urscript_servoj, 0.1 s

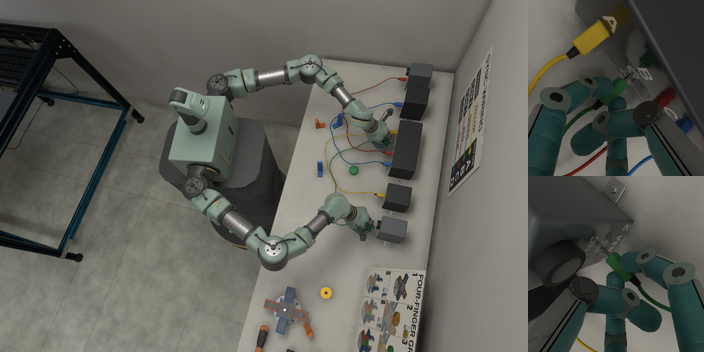R joints 96 37 -108 91 -138 71 51, 670 -227 60, 55 -5 -84, -83 8 -55, 20, tips 0 28 102, 12 6 146, -11 6 147. L joints 90 21 -100 69 -135 75 24, 724 142 58, 51 4 -86, 84 -22 49, 20, tips 0 -28 102, 11 -6 147, -12 -5 147. Torso joints 283. Base. Camera 558 -559 1437, -23 34 -91, 97 14 -19
servoj([1.6696, 0.6435, -1.8855, 1.5909, -2.4071, 1.2382, 0.8971]) # right
rq_move(219) # right
set_thumb([0.000, 0.028, 0.102]) # right
set_index([0.012, 0.006, 0.146]) # right
set_middle([-0.011, 0.006, 0.147]) # right
servoj([1.5775, 0.3653, -1.7374, 1.2129, -2.3479, 1.3125, 0.4133]) # left
rq_move(219) # left
set_thumb([0.000, -0.028, 0.102]) # left
set_index([0.011, -0.006, 0.147]) # left
set_middle([-0.012, -0.005, 0.147]) # left
set_torso([0.283])
set_base([0.000, 0.000, 0.0000])

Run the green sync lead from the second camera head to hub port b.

servoj([1.6588, 0.6460, -1.8809, 1.5812, -2.4283, 1.2134, 0.9027]) # right
rq_move(246) # right
set_thumb([0.000, 0.028, 0.101]) # right
set_index([-0.001, 0.005, 0.141]) # right
set_middle([0.002, 0.004, 0.141]) # right
servoj([1.5709, 0.3600, -1.7340, 1.1960, -2.3573, 1.2950, 0.4161]) # left
rq_move(246) # left
set_index([-0.001, -0.005, 0.141]) # left
set_middle([0.000, -0.004, 0.142]) # left
set_base([0.000, 0.000, -0.0002])
